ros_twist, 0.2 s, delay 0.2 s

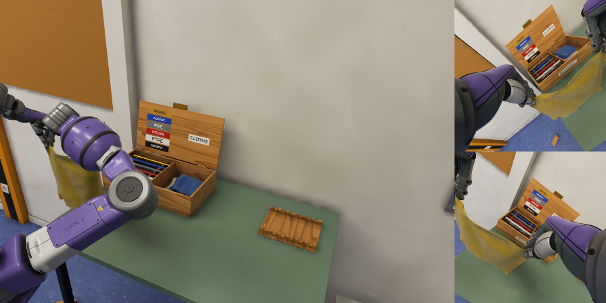R 485 -73 281, 7 6 -100, 99 10 8, 0, tips 14 39 126, 22 51 126, 4 49 126, -13 47 122. L 486 126 293, 7 -1 -100, -99 16 -7, 0, tips 14 -42 126, 21 -52 126, 3 -49 126, -13 -48 122. Base. Camera -154 -777 787, 83 33 -46, 40 -91 6

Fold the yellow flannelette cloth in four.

right_twist: {linear: {x: -0.003, y: -0.002, z: 0.006}, angular: {x: -0.08, y: 0.02, z: 0.00}}
right_gripper: {position: 0.000}
right_thumb: {thumb_x: 0.000, thumb_y: 0.000, thumb_z: 0.000}
right_index: {index_x: 0.000, index_y: 0.000, index_z: 0.000}
right_middle: {middle_x: 0.000, middle_y: 0.000, middle_z: 0.000}
right_ring: {ring_x: 0.000, ring_y: 0.000, ring_z: 0.000}
left_twist: {linear: {x: -0.007, y: 0.006, z: -0.010}, angular: {x: 0.00, y: 0.02, z: 0.10}}
left_gripper: {position: 0.000}
left_thumb: {thumb_x: 0.000, thumb_y: 0.000, thumb_z: 0.000}
left_index: {index_x: 0.000, index_y: 0.000, index_z: 0.000}
left_middle: {middle_x: 0.000, middle_y: 0.000, middle_z: 0.000}
left_ring: {ring_x: 0.000, ring_y: 0.000, ring_z: 0.000}
cmd_vel: {linear: {x: 0.000, y: 0.000}, angular: {z: 0.00}}
